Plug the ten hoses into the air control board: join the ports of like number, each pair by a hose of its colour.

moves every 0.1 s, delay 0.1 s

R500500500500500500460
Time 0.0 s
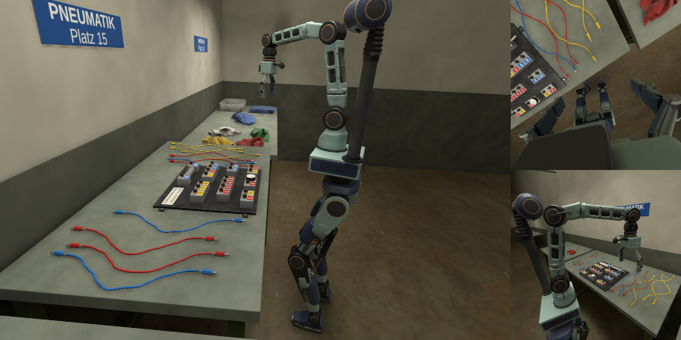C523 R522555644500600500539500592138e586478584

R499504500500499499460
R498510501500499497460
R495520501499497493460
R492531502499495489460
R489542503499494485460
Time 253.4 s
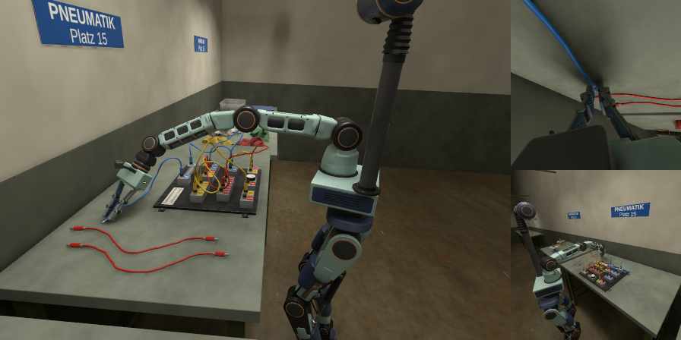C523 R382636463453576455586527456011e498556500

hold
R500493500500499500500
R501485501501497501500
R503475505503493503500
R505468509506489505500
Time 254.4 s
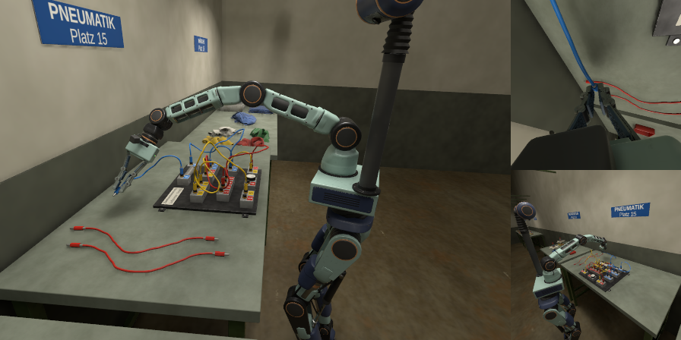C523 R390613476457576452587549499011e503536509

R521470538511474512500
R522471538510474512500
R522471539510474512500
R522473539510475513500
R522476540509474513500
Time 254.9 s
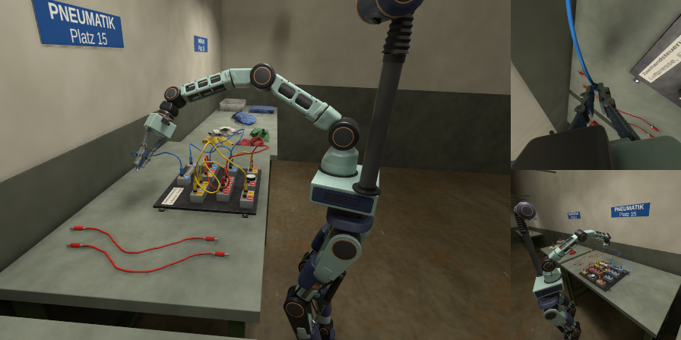C523 R402597497462577449562562548011e512523524

R523483542509474513500
R524490543509474513500
R526495544508475514500
R526497546508474514500
R526499546507474514500
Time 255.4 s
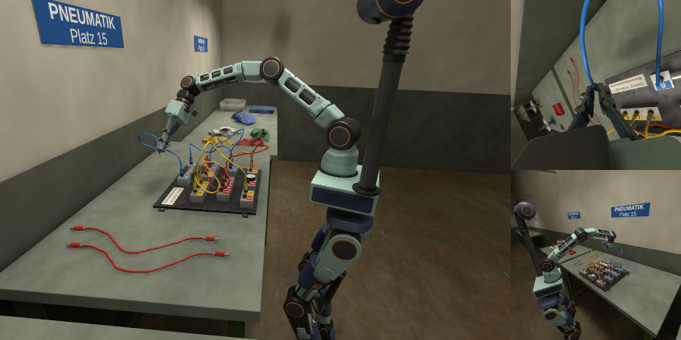C523 R416590520467578446515561578011e522518538

R526501546507474514500
R526500545507475514500
R527500546507474515500
R527500546507474515500
R526500545506475515500
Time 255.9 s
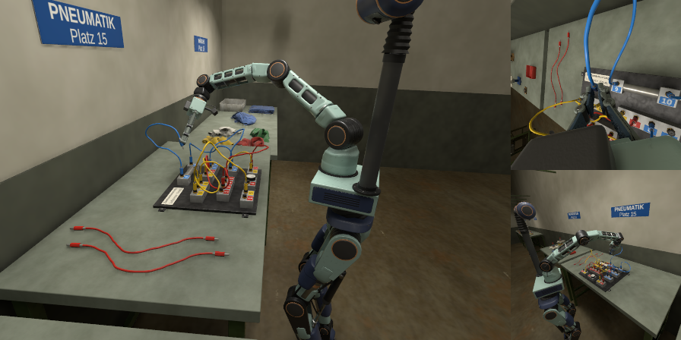C523 R433590547474578442455543578011e531522555

R526500545505474515500
R526500546505474516500
R526499546505475516500
R525497544505476515500
R522496539504477514500
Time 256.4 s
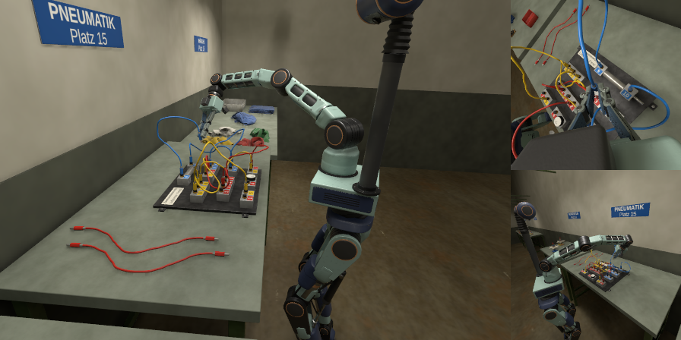C523 R448589572479577440415516550011e535532565

R519496533503480512500
R513496524502486509500
R508497514501492505500
R503499505501496502500
hold
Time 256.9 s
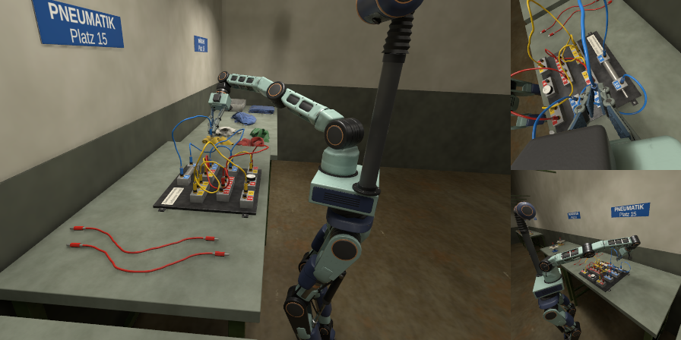C523 R455587584482576438405502530011e532543567

R500500499
hold
hold
R501503501
R502508503
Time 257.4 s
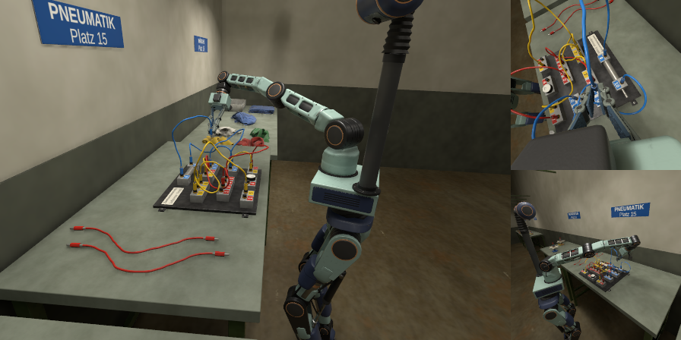C523 R456588584482577438404501529011e532543567

R502518504499500501500
R502528503
R502537502
R501541501
R500538500
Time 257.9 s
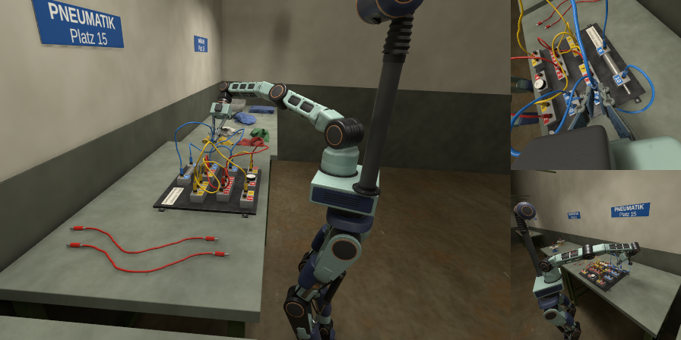C523 R457604585482576437404501529011e535546571

R499531499
R499522498
R499513497
R499506497
R499503497
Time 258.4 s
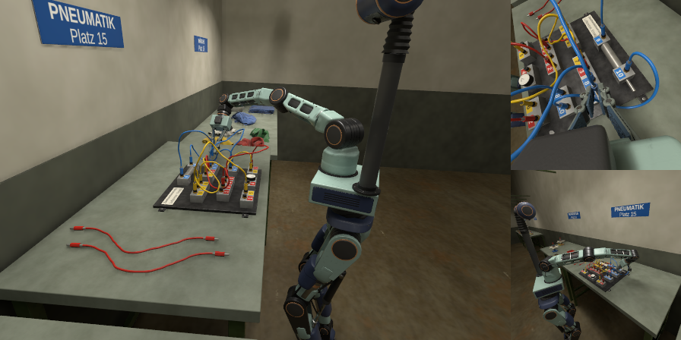C523 R456615584482576437404501529011e536549572

hold
hold
hold
R499502501501500500500
R499505502502500500500
R499507501
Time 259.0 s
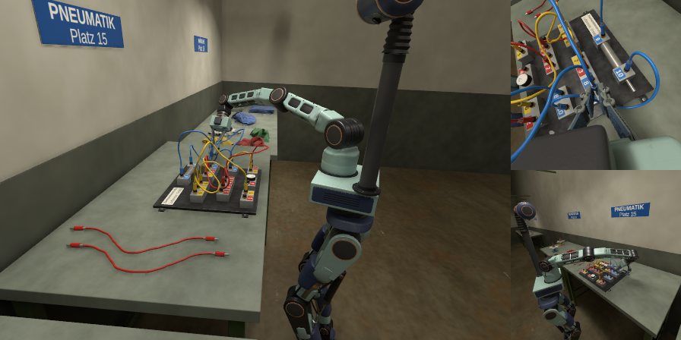C523 R456616584482577439404501529011e536549572

R500507500
R500507500
R500507501
R500506500
R499504500501500500500
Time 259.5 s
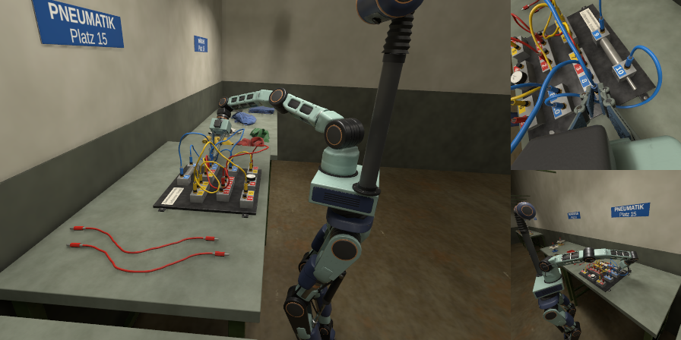C523 R456619584482577439404500529011e535550572

R499505499
R499506500
hold
hold
hold
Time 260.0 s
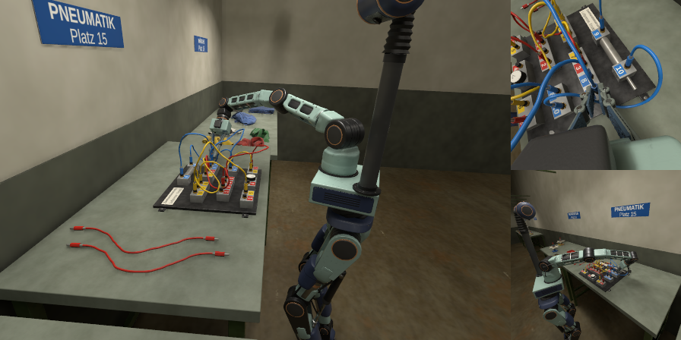C523 R456620584482577439404500529011e535550572

R499509499
R499513499
R499516499502500499500
R499517499
R499519499
R499522499
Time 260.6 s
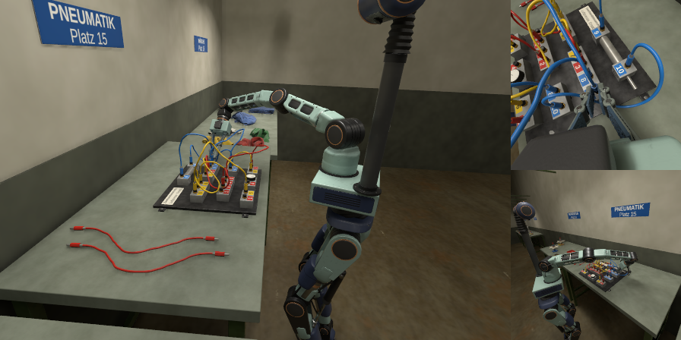C523 R456621584481578440404499529011e535551572

R499523499502500498500
R499523499
hold
R499518499
R499511499501500498500
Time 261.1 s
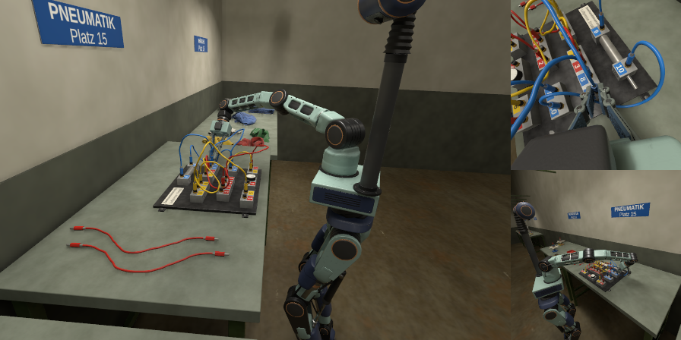C523 R456622584481577439404499529010e535552572

R499503500
R499499500500500499500
R499497500
hold
hold
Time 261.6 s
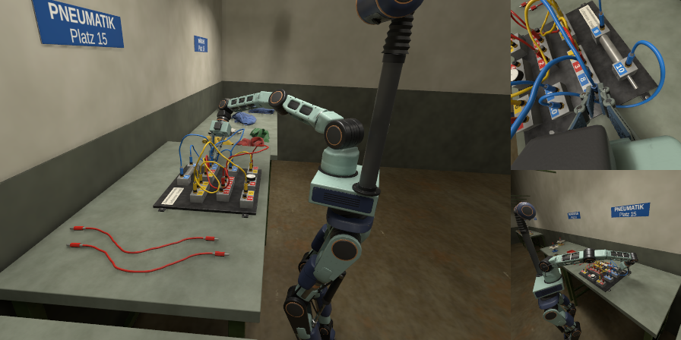C523 R456622584482577439404500529011e535551572

R499496500499500500517
hold
hold
hold
hold
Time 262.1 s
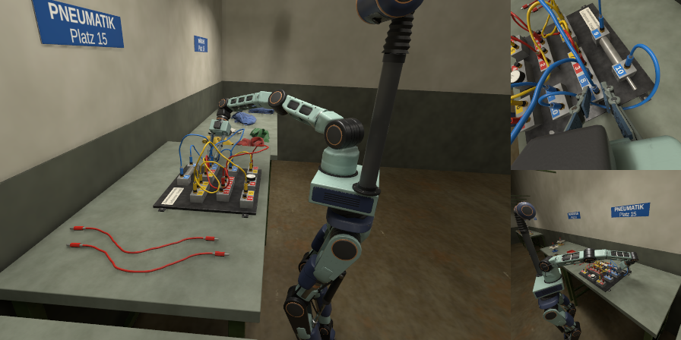C523 R455621584482577439404500529028e535552572

hold
R501501500
hold
hold
hold
R501495504
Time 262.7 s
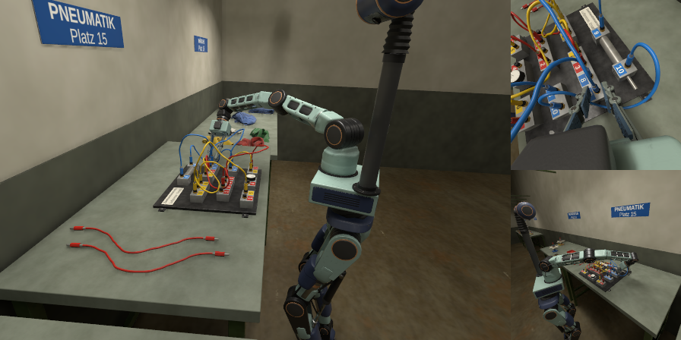C523 R455621584482577438404501529028e535552572

R502488509501501500500
R504477514502501499500
R507467518503502497500
R510460517505505494500
R514457513508507491500
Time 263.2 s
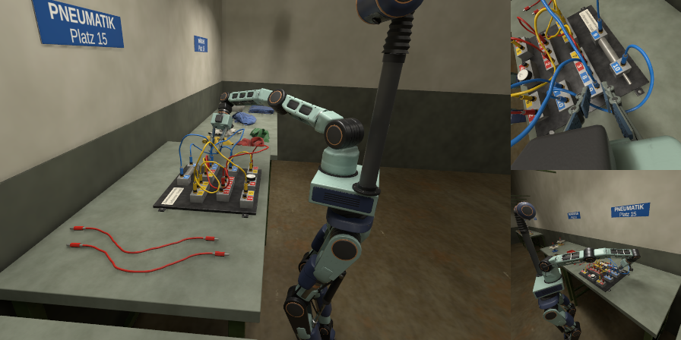C523 R457612590482579441405502531028e534551571

R520464505510509490500
R524475498510510489500
R528480494510510490500
R531477491511512489500
R534472486512515488500
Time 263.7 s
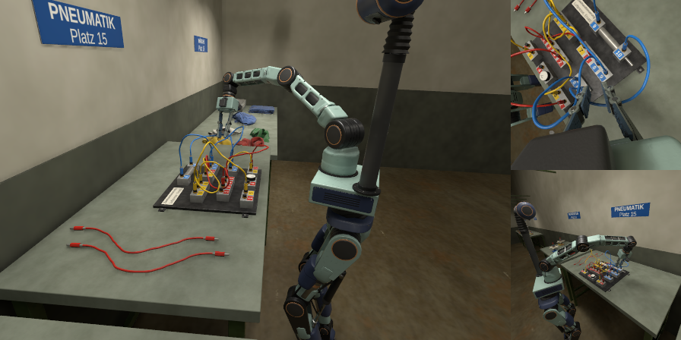C523 R470593591490591460414513550028e547516563

R526471481511517489500
R515473474509517491500
R505480463507516491500
R499487453506516492500
R497494446506517492500e503479467
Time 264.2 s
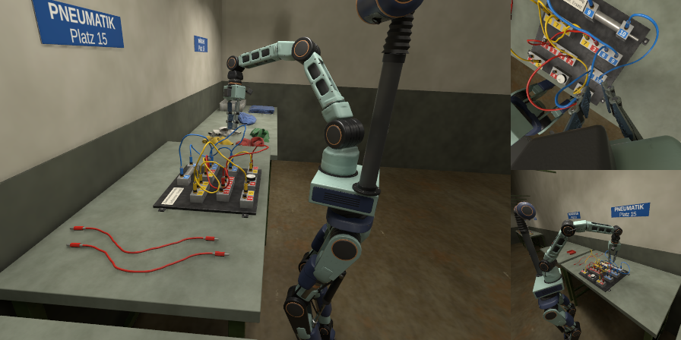C523 R479580576498598479438515577028e554494543

R497499443505517493500
R497501441504518494500
R497503442504518493500
R497504441504517493500
R497506441505517493500
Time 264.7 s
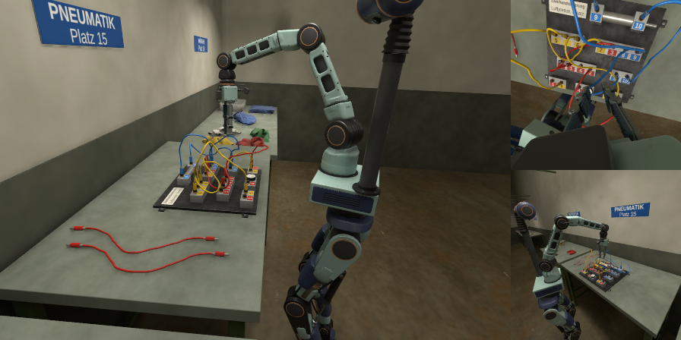C523 R477580547504599487465514593028e554488529

R498507441506518493500
R497507441506518493500
R497507447506516493500
R497506456506513494500
R498504470504509496500
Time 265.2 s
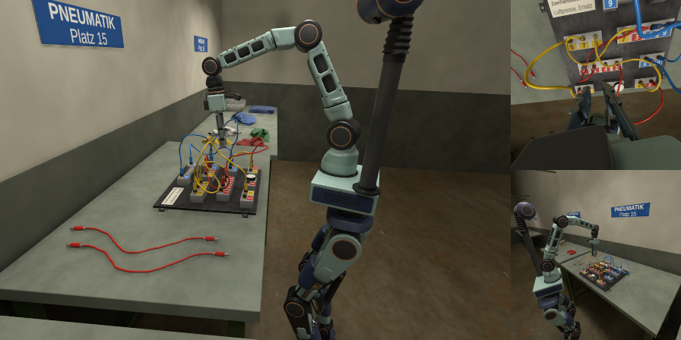C523 R475583516515599495498505600028e547487517

R499503481503506497500
R499501491
hold
hold
hold
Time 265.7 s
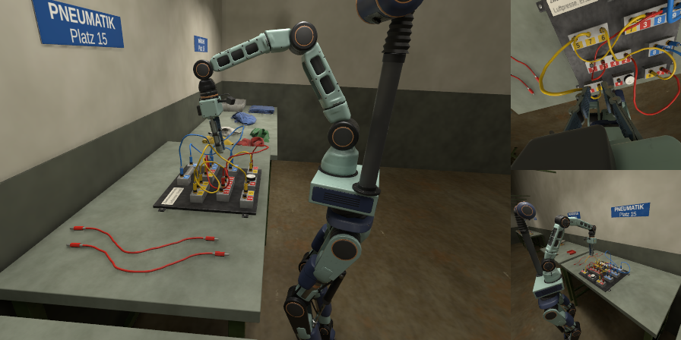C523 R474585506519598499508499600028e543489513

hold
hold
hold
B500501500
B498505500
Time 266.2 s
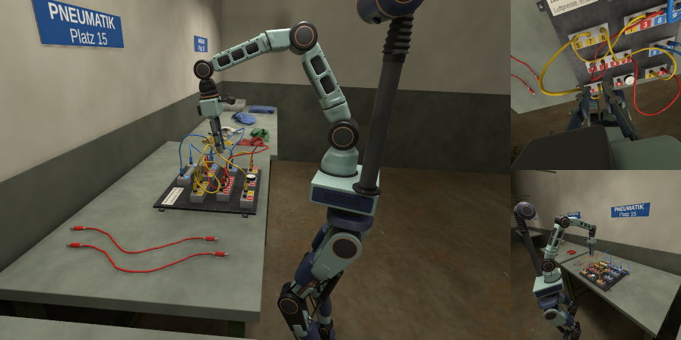C523 R474585506519598499507500600028e543489513

B497509500
B495514500
B493518500
B492523500
B491526500
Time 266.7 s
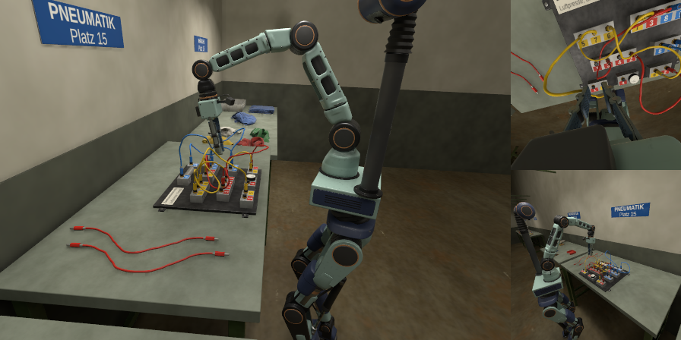C523 R473585500519598499507500600028e543489507

B490530500
B489532500
B488534500
B487535500
B487537500
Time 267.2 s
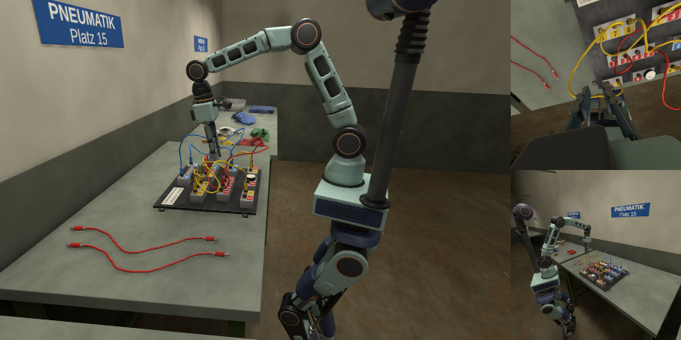C523 R472585483519598499507500600028e542489490

B487537500
B487537500
B487536500
B488534500
B489532500
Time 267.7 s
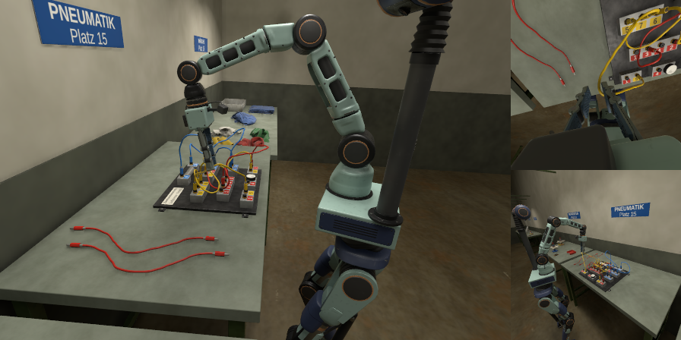C523 R471585461520598499508499600029e540489465

B490529501
B490526501
B491524501
R497487470496500501506 B493521501
R501498492500500500510 B501496500
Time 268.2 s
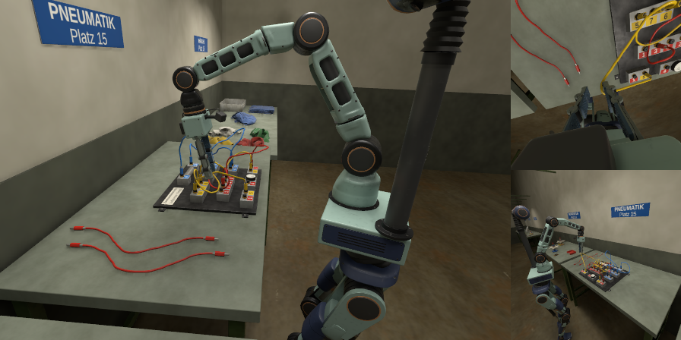C523 R471588454520598503508495600033e540489453

hold
R499493491498502500481
hold
hold
hold
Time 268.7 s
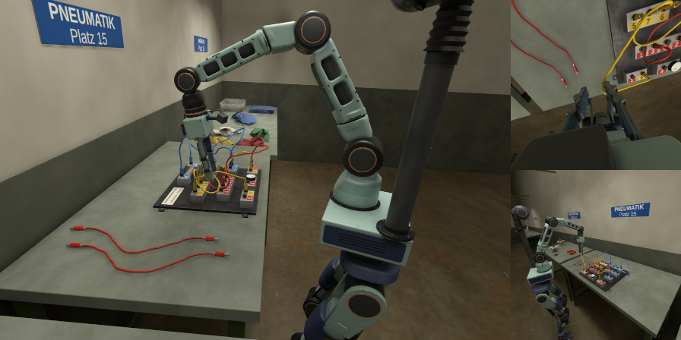C523 R472589456520598505507493599035e540489454

R499494488498500500500
R498495488
hold
hold
R500500498500500500500
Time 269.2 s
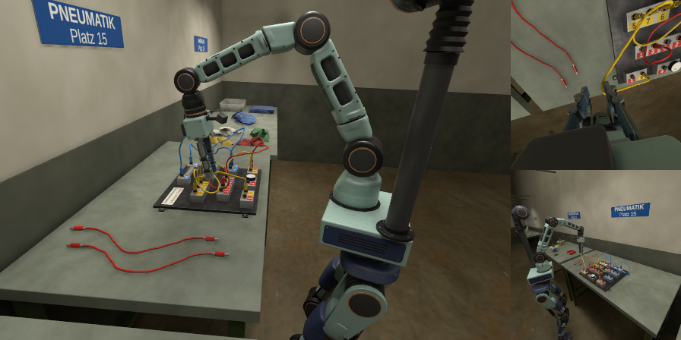C523 R472589456520598505507494600035e540489454

hold
hold
hold
hold
R499503491499500497494
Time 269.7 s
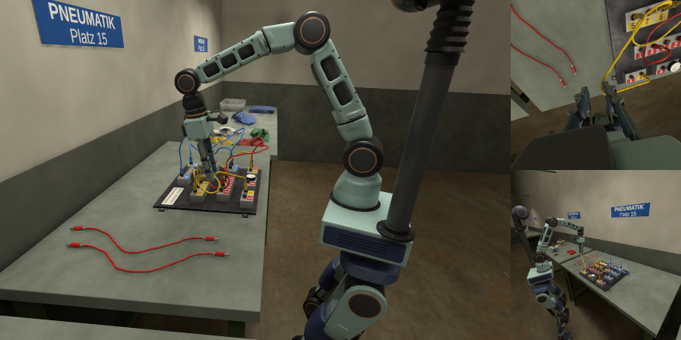C523 R472590457520598505507493599034e540489454

R497511487498500493500
R494523480497501487500
R493534472497501482500
R491544465496501478500
R491548460494501476500
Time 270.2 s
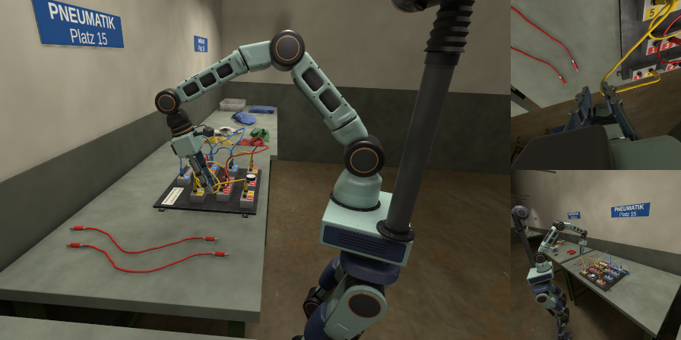C523 R470602452541591503507494600030e525500456

R492548459494501477500
R493544458493502481507
R495535458493503488500
R500497496501500501508 B500500500
hold
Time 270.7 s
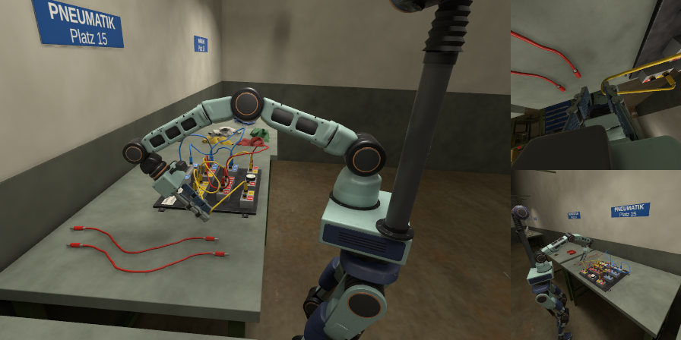C523 R468623449569573503504492600041e500537452

R501492490497502504500
hold
hold
R500500488
R499500490
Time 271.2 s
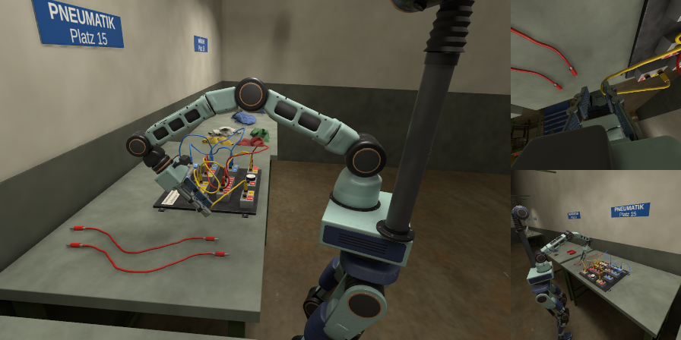C523 R468619450565576505504490599034e503530452

hold
R499500491
R499500492
R499500492
R499500493
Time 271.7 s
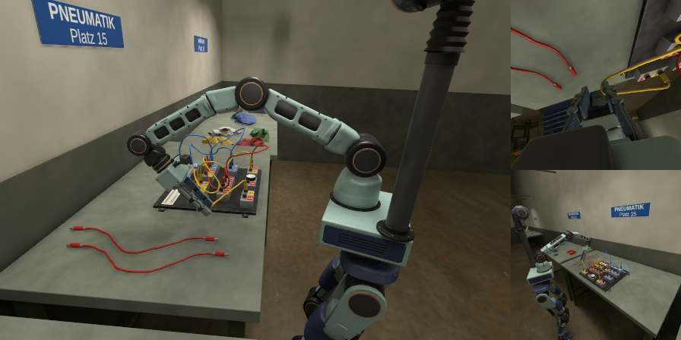C523 R468619451565576504504491600033e503530453

R499500494
R499500494
R499500494
R498499496
R497497498
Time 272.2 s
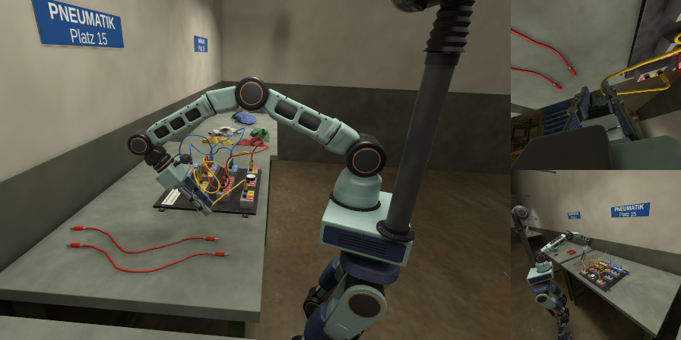C523 R468619451565576504504491600033e503530453

R494493500499501500510
R490490502
R488488503499500500500
R488487503499500500489
R491490502
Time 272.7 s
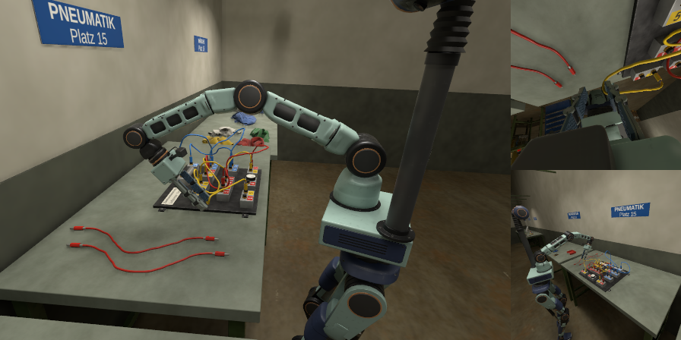C523 R464614453565576503505493600043e502532454

R494493501
R497496501
hold
hold
hold
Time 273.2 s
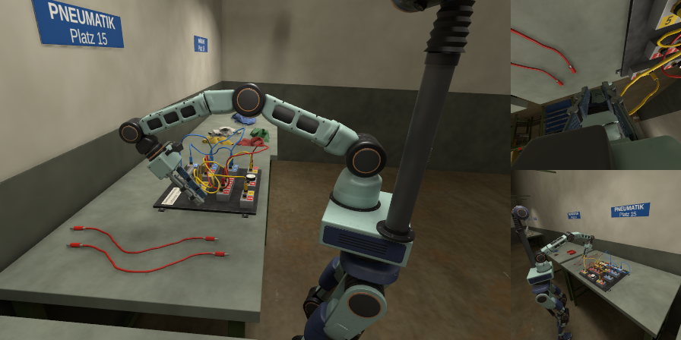C523 R462611454565576502505493600032e501534453

hold
hold
R502504495500500499496
R504508489499500499500
R506515480498501497500
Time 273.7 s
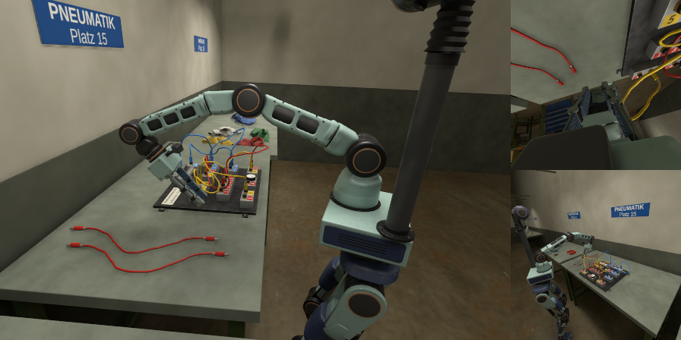C523 R463612452565576502505493600028e501534453

R508520475497502496500
R509526473496501496500
R509527477496501497500
R506524485497501498500
R502519493
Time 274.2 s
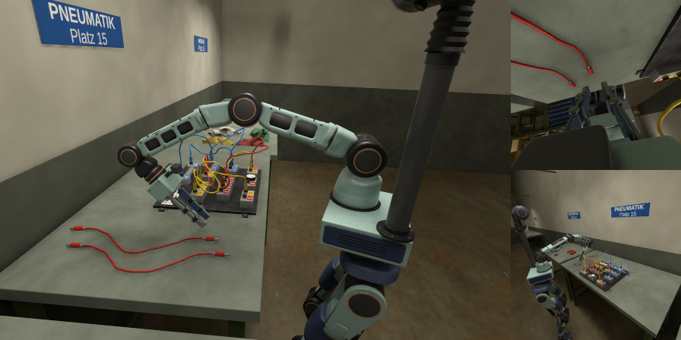C523 R467624440570571496507499600028e498540450

R500512498
R500506500
R500502500500500500500
hold
hold
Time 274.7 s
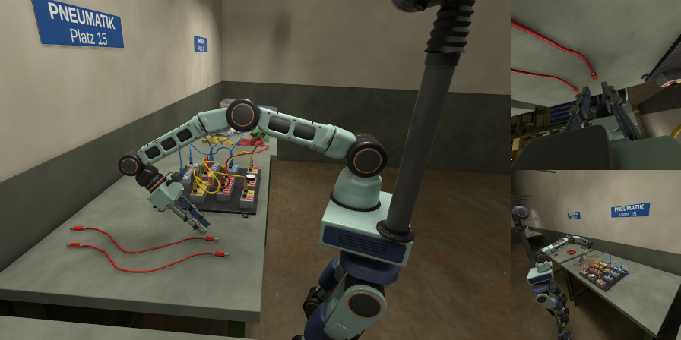C523 R467629439570571496507499600028e497544450

hold
R503503501
R506507501
R509511501499501500500
R509513500
R506513500
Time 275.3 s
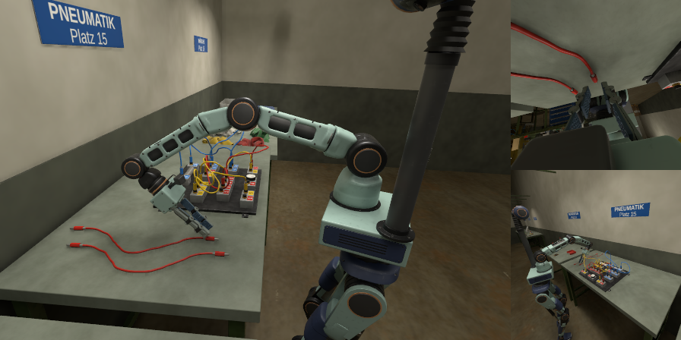C523 R469632439570571495507500600028e498543451

R503513500
R501510500
R500506500
R500503500
hold
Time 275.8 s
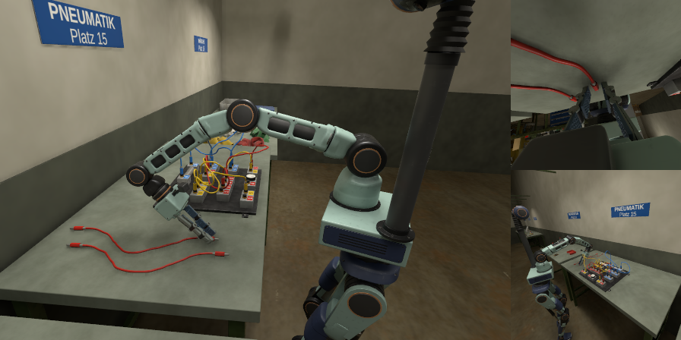C523 R471638439570571494508500600028e497545451

R500501500
hold
R500501500500500500490
R500501500500500500490
R500501500500500500490
R500501500500500500481
hold
